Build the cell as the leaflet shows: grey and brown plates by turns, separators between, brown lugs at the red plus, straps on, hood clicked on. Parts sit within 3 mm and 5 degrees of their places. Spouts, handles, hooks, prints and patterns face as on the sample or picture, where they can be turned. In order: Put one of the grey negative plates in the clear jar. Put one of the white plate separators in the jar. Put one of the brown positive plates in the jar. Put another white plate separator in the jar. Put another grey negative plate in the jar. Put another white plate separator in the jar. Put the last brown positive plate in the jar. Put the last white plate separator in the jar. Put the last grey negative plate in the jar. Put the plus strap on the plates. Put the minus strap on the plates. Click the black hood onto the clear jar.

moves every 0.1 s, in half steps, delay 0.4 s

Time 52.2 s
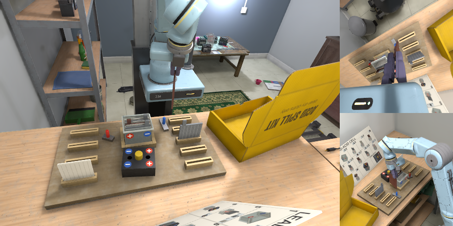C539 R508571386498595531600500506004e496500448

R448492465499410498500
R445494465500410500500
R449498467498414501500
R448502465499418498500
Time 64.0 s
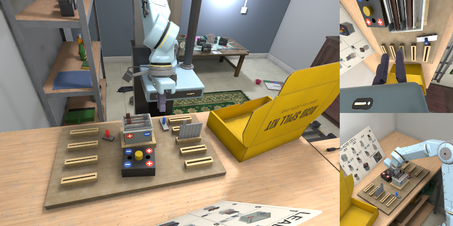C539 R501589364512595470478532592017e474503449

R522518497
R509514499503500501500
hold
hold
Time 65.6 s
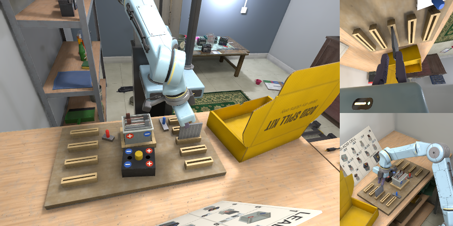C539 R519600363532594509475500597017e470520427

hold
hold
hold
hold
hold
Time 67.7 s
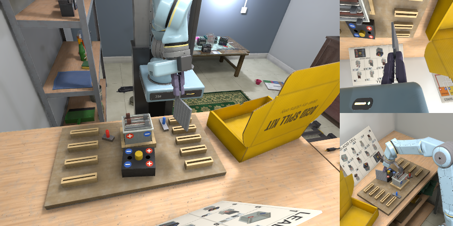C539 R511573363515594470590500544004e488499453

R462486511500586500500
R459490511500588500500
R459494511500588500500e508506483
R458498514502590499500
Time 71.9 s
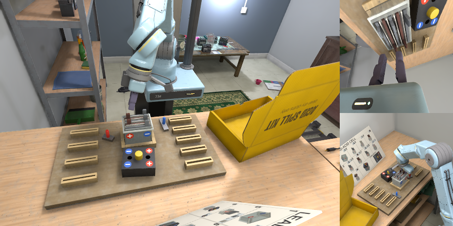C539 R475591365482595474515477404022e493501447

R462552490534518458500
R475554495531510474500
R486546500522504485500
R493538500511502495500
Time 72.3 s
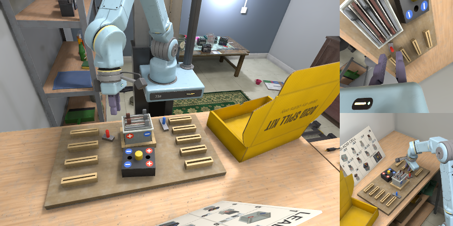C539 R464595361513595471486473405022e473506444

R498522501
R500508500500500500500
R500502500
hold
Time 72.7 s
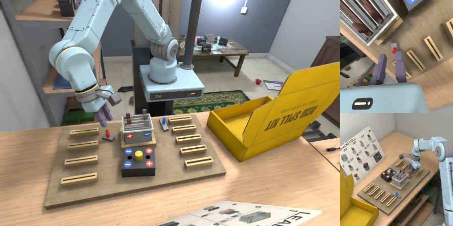C539 R458605359532594490474498404022e462518433

hold
hold
R500518500500502500500
R501534502
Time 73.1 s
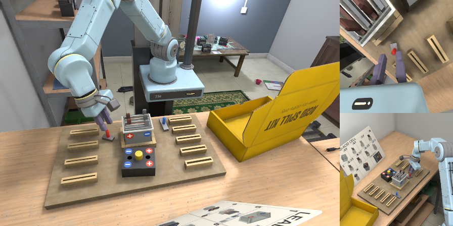C539 R457608359533594491473500404022e462520432

R501538504500502500500
R500528507
R501516504
R500506500
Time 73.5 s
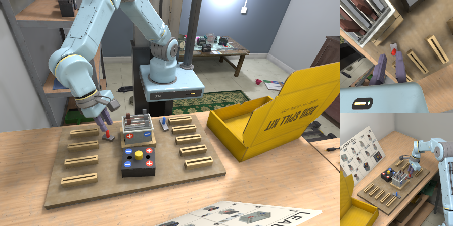C539 R458610359533594491473500404022e461521431

hold
R500500500500500500478
hold
hold
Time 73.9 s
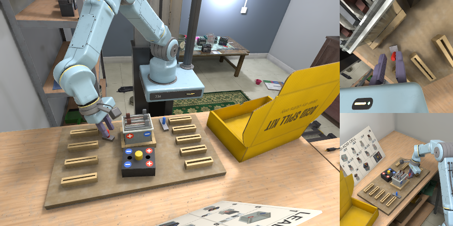C539 R458616360533594490472500404022e460522430

hold
hold
hold
hold
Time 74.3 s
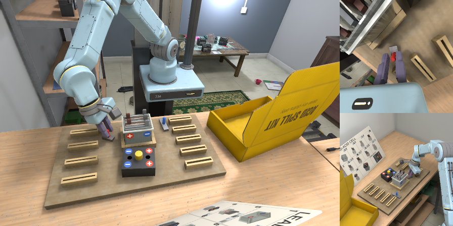C539 R458616360533594490472500404010e460522430

hold
R500478500500504500500
R500452500500512500500e509476520
R502428499500534500500e524460532
R505414497500558500500e544446540
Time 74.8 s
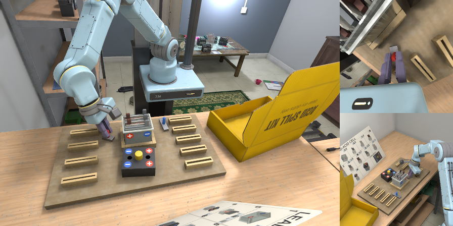C539 R458616360533594490472500404010e460522430

R518404498500574500500e566438547
R531406499500582500500e578440548
R540418499500582500500e582446546
R549440501500570500500
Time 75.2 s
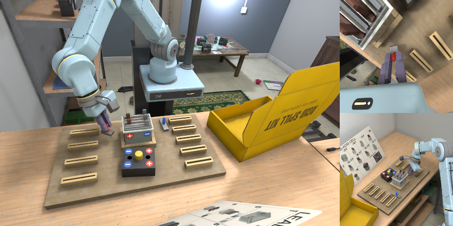C539 R458607360531594486460500408010e463518434

R552470501500554500500
R548496504500538500500
R531516503500522500500
R517522500500510500500
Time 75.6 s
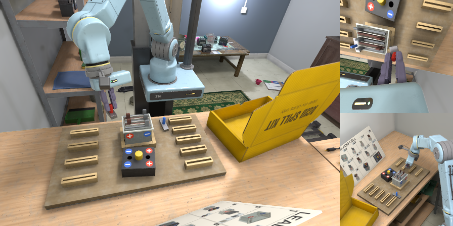C539 R464587360518594471416500446010e479505444

R507516500
hold
R500500500
hold
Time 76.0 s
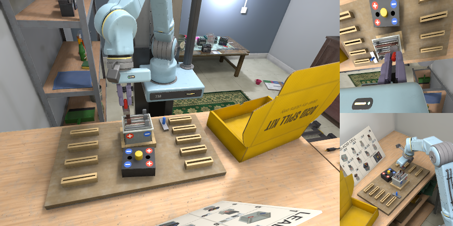C539 R473585360508594467403500475010e489501447

hold
hold
R500502500
R500506500500502500500
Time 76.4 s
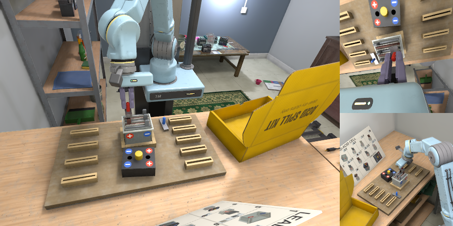C539 R474587360508594467403500476010e490501447

R500510500
R500512500
R500512500
R500510500
R500508500500500500510
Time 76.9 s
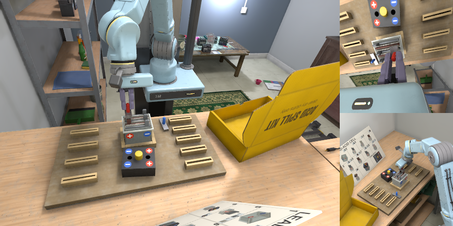C539 R474588360508594466403500477010e490501446

R500504500499500498508
hold
R498500501500500500500
hold
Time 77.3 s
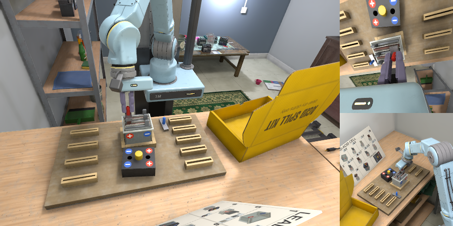C539 R474590360508594466403500477010e490502445

hold
R500482500
R498466501
R506464506500498500500
R519472514500496500500
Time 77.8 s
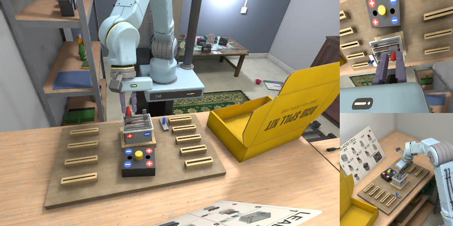C539 R474591360508594466403500476018e489502445

R545484530501490502500
R566498547503482501500
R580520557503476501500
R581540556503472501500
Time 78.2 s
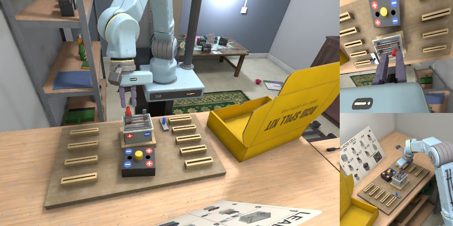C539 R474585361508594466403500476018e490501448

R574558552503472501500
R560574542503474501500
R538576528503480501500
R519568514501486502500e484516465
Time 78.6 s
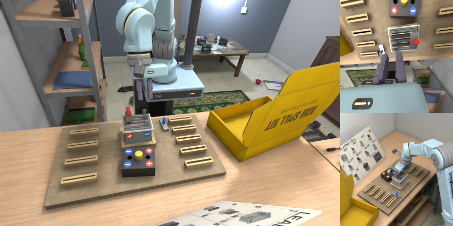C539 R487585370512594468407500464018e494497455

R507550507500492500500
R502536503
R503520501
R500506500
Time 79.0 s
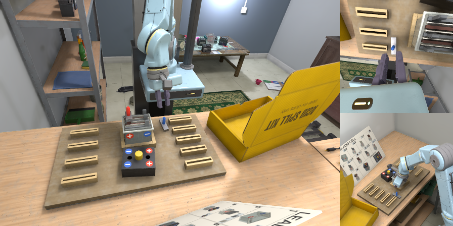C539 R500598379516595473414500448018e496497454

hold
hold
R500518500500498500500
R500534500
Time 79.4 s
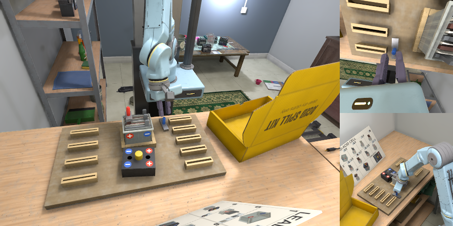C539 R502609380517595474417500444018e493500448

R503538501500498500500
R506530501
R504516502
hold
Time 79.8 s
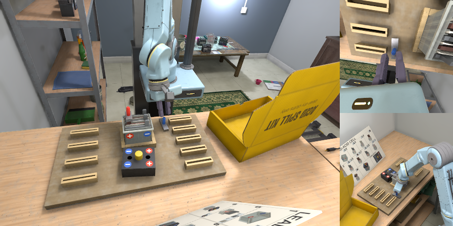C539 R501610380518595474417500444018e492501447

hold
R500500500500500500482
hold
hold
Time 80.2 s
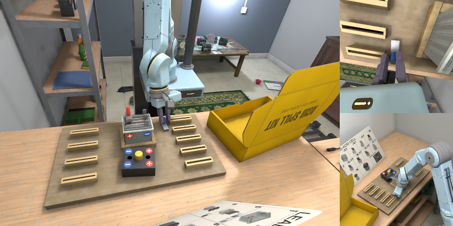C539 R502616380518595474418500443018e491503443

hold
hold
hold
hold
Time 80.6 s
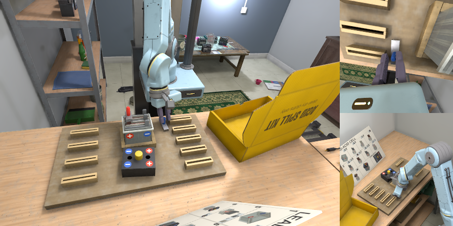C539 R502616380518595474418500443018e491503443

hold
hold
hold
R500478500
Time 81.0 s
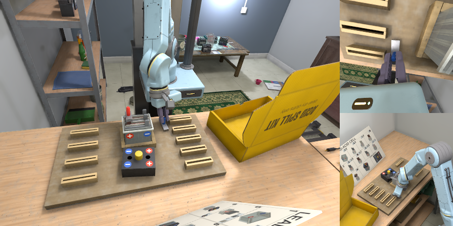C539 R502616380518595474418500443010e491503443

R497454499
R495426496500504500500
R491408490500506500500
R483398478500508500500
R472402469500508500500
R463420455500508500500
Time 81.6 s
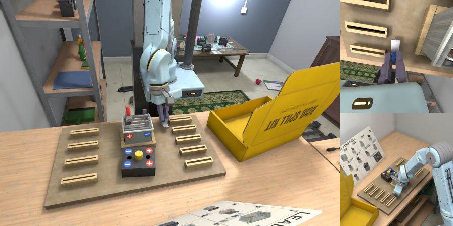C539 R502611380518595474418500443010e492501447

R454442446500508500500
R453476448500506500500
R460504455500504500500
R475518471
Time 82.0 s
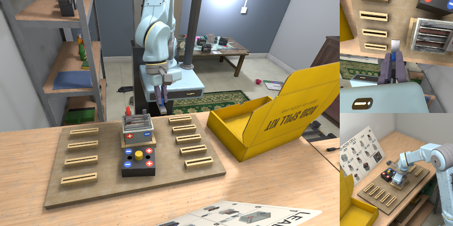C539 R498590376517595473415500447010e496496457

R487524485e484512480
R495516496
hold
hold
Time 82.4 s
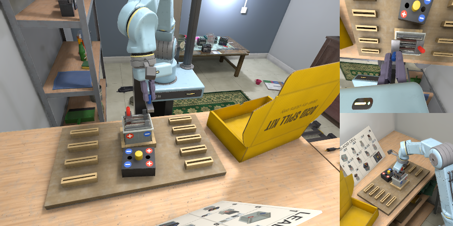C539 R488584365515595473413500451010e493499451

hold
hold
R503502501
R503506501
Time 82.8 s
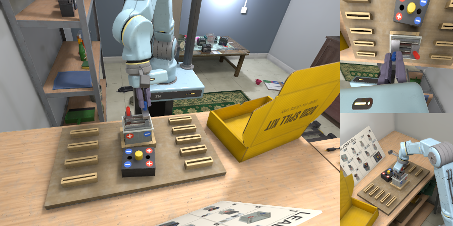C539 R487587363515595472412500452010e491500448

R500510500
R500512500
R500512500
R500510500
R500510500500498500510
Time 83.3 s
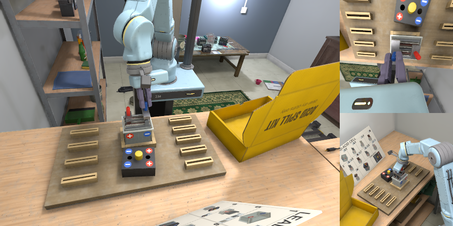C539 R487587363515595472412500452010e491501448

R500506500500498500508
hold
hold
hold
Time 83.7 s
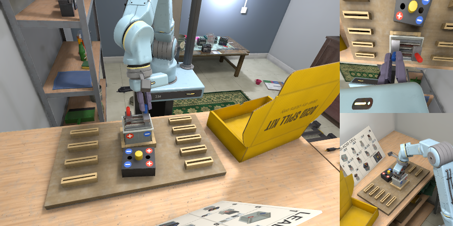C539 R487590363515595472412500452010e491501447

hold
R497482499
R496466498500498500500
R498464489500492500500
R500472478499482498514
